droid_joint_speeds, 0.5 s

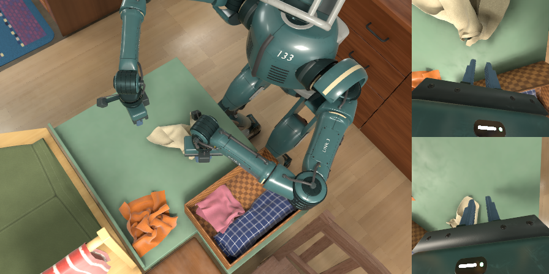R joints 110 26 -114 83 -70 79 62, 518 -128 88, -1 0 -100, -18 -98 0, 24. L joints 89 32 -86 105 91 -94 -52, 427 98 69, -2 0 -100, -82 58 1, 22. Torso joints 247. Base. Camera 734 437 1212, -28 -31 -91, -79 61 4

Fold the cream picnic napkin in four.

[0.00, 0.00, 0.00, 0.00, 0.00, 0.00, 0.00, 0.78, -0.01, -0.09, 0.01, -0.14, -0.02, -0.02, -0.65, 0.80, 0.000, 0.000, 0.000, 0.000]
